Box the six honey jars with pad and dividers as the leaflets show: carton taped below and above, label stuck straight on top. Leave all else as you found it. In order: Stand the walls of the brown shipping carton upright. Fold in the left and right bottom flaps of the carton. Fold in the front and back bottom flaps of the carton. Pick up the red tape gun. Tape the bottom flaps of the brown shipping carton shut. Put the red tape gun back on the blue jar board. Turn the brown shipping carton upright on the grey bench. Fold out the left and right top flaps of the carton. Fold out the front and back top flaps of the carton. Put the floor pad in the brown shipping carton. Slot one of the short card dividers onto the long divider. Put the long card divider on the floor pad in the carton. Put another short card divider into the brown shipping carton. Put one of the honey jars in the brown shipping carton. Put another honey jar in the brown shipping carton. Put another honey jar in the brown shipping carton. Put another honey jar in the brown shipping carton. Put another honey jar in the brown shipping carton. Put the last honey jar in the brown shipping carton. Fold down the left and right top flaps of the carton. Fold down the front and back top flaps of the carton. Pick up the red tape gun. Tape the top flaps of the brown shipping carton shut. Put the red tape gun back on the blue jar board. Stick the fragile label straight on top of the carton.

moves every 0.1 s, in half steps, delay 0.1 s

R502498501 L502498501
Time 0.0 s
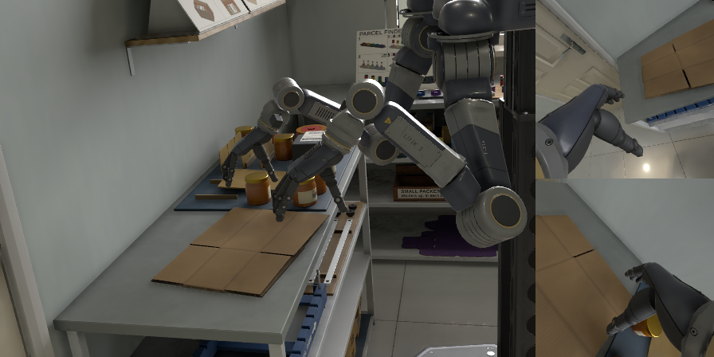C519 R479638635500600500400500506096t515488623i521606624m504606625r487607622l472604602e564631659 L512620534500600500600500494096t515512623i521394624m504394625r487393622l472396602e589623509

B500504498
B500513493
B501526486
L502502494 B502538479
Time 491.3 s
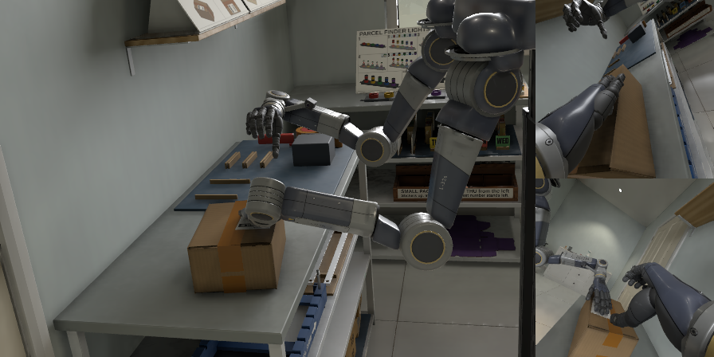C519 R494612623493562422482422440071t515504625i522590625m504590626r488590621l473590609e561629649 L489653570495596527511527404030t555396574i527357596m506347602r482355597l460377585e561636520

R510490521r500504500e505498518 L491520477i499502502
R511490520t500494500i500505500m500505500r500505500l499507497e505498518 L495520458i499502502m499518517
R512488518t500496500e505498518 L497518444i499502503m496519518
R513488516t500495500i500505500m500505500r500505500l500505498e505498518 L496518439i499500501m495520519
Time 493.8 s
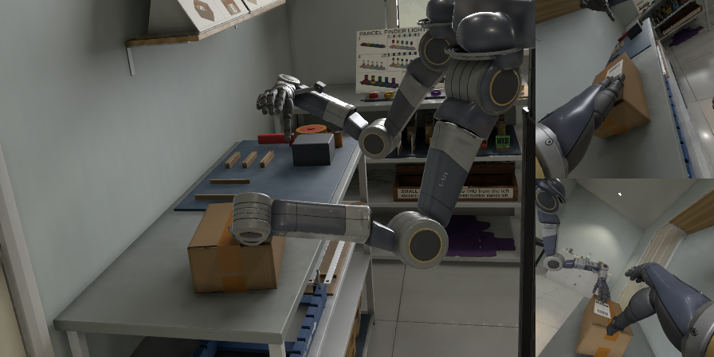C519 R502604636494561421482422440096t515488623i521606624m504606626r487607622l472604602e565628660 L485651545496597525509525404026t555396574i527360600m504351606r483359603l460377585e557632512

L516460472i500497498r500496495
L534448460i500496496m500516510r500496495
L551438447m501506504e513496467
L557436442m501486491e519490448
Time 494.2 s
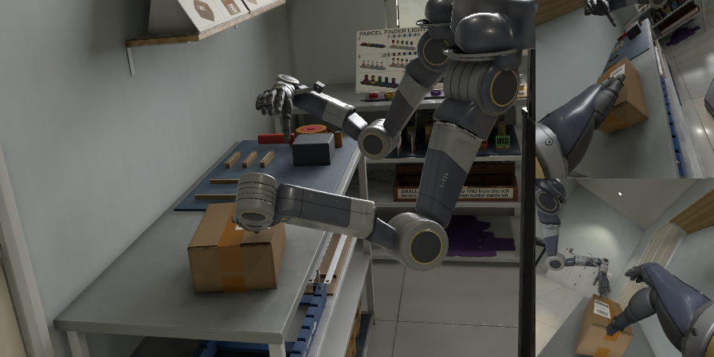C519 R501604636494562421482422440096t515488623i521606624m504606626r487607622l472604602e565628660 L489641537497598521510522403016t555396575i527357598m503373623r482359602l460377585e556631510

L557436442m501479485e521484437
L557436442m500482486e522480435
L553442447m500490491e523476438
L534464468m500493493e515482460
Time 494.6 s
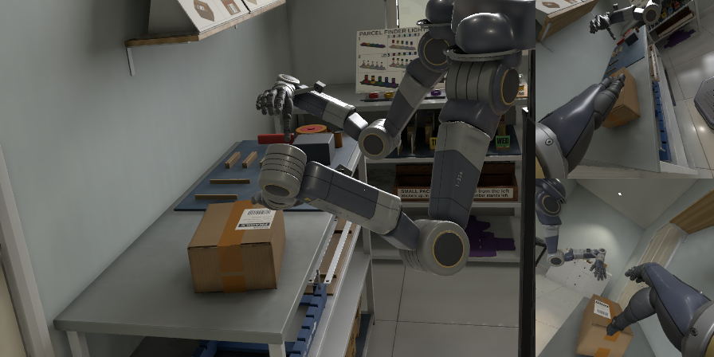C519 R502604636494562421482422440096t515488623i521606624m504606626r487607622l472604602e565628660 L501627524497598521510521403027t555396575i527357597m504352608r482358602l460377585e561628497

hold
L503498499
hold
hold
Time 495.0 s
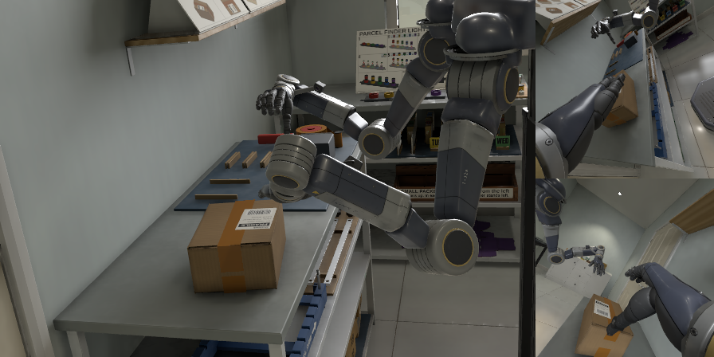C519 R502604636494562421482422440096t515488623i521606624m504606626r487607622l472604602e565628660 L504624522498598521510521403030t555396574i527357597m504347602r482358602l460377585e563626492

hold
hold
hold
hold
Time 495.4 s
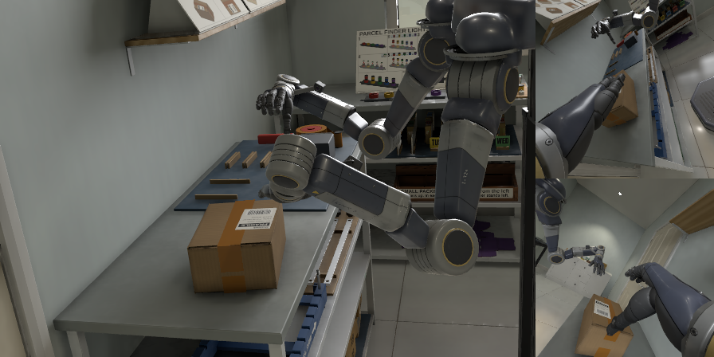C519 R502604636494562421482422440096t515488623i521606624m504606626r487607622l472604602e565628660 L504624522498598521510521403030t555396574i527357597m504347602r482358602l460377585e563626492

hold
hold
hold
hold
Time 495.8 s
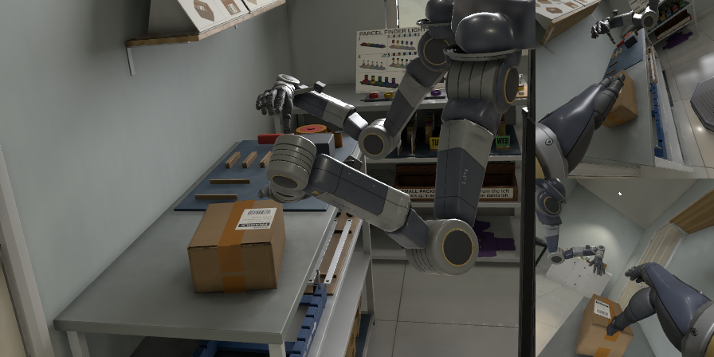C519 R502604636494562421482422440096t515488623i521606624m504606626r487607622l472604602e565628660 L504624522498598521510521403030t555396574i527357597m504347602r482358602l460377585e563626492

done
